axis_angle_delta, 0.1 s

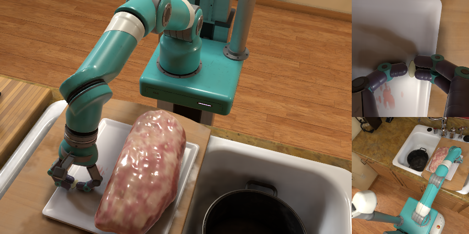R 631 -70 951, 29 -11 -95, 6 -99 13, 7, tips 0 -11 108, 10 11 110, -10 11 109. Camera 975 208 1609, -67 -15 -73, -27 96 5

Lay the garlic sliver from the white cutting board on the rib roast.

position: 0.0 0.1 -0.3; rotation: 0.22 0.80 -0.56 0.1; gripper: 0.0; thumb: 0.0 0.3 0.1; index: 0.0 -0.6 0.0; middle: 0.0 -0.4 0.1
